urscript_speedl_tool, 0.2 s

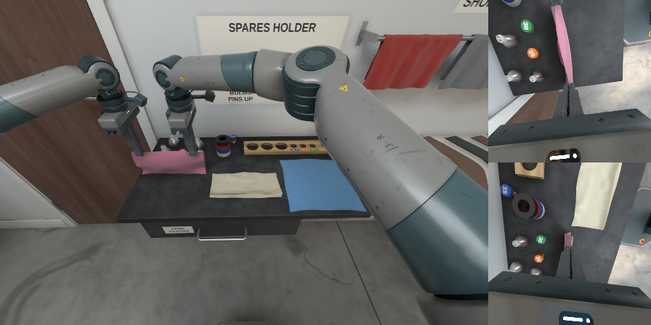R -176 408 504, 0 100 4, 1 4 -100, 2. L -360 408 503, -1 100 4, 1 4 -100, 2. Base. Head 0 42. Camera 1326, 0 67 74, 100 0 0

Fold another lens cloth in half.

speedl(in_tool([0.003, 0.044, 0.045, 0.19, -0.03, 0.01]), a=5) # right
rq_move(249) # right
speedl(in_tool([0.001, 0.043, 0.045, 0.18, 0.01, 0.00]), a=5) # left
rq_move(249) # left
set_base([0.000, 0.000, 0.00])
set_head([0.00, 0.00])
